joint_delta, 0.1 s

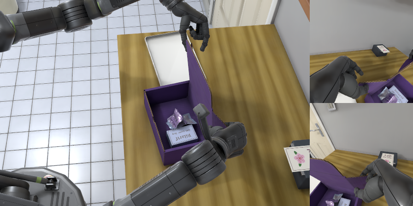R joints 81 14 -41 56 76 -64 28, 701 -16 192, -15 69 -71, 98 21 0, 15, tips 15 25 124, 15 68 126, 6 43 74, -10 40 66, -21 39 59. L joints 70 41 -26 69 82 -72 24, 667 276 191, 0 -71 -71, -100 0 0, 16, tips 15 -25 125, 15 -69 126, 6 -44 74, -10 -40 66, -21 -39 59. Torso joints 187. Base. Camera 521 -550 1013, 2 60 -80, 100 -3 0

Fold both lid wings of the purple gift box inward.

R500499499499499499501499t500500500i499498499m501501500r500500499l500500499 L500500500500499501501499t500500500i500500500m500500500r500500500l500500500 B500500500
